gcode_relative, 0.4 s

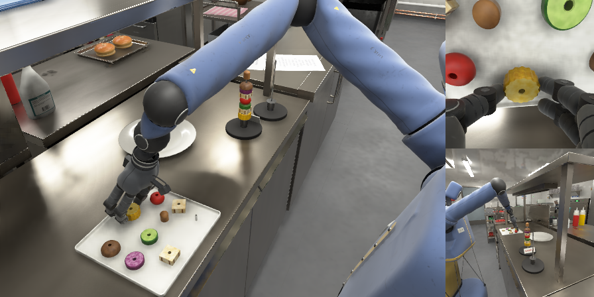R 674 294 904, 31 18 -93, -26 96 10, 41, tips 0 -30 180, 15 32 182, -15 36 178. Base. Camera 55 542 1552, 59 -55 -59, -68 -74 1

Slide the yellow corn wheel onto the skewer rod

G91 G1 X0.2 Y-15.6 Z35.7 A0.0 B0.0 C0.0 S25.6
M100 (thumb) 0.0 1.3 0.4
M100 (index) 0.0 -1.1 -0.4
